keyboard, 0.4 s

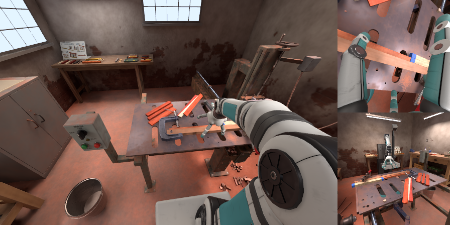R 280 519 526, 15 86 49, 92 7 -40, 158, tips 0 -90 146, 113 -36 129, 53 73 146, -53 73 146, -113 -37 129. Base. Head -7 40. Camera 630, 0 64 77, 100 0 0

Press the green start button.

> a102 f1 w8 k2 q15 l7 x1
